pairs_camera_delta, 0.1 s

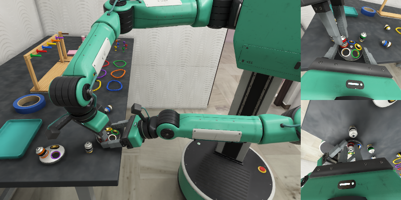R -159 111 586, 11 63 77, -85 -34 40, 21. L -137 119 627, -92 22 33, 17 -55 82, 79. Camera 471, 4 -83 -56

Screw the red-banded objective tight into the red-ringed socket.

R: position x=+1 y=+0 z=+0 rotation rx=+3.1 ry=+17.5 rz=+20.8 grip=-4 | L: position x=+0 y=+0 z=-1 rotation rx=+0.1 ry=-0.2 rz=+0.0 grip=-10
